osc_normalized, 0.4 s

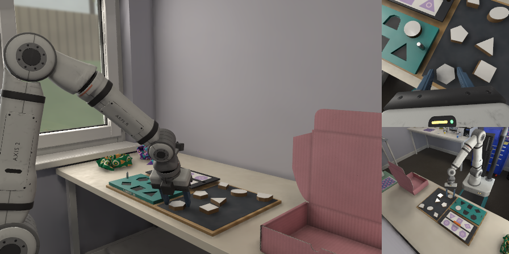R 504 -97 33, 45 18 -87, 38 -92 0, 57. Camera -224 -756 417, 76 63 -16, 64 -77 -1

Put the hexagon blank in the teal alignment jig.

[0.000, 0.000, 0.000, 0.000, 0.000, 0.000, 0.31]
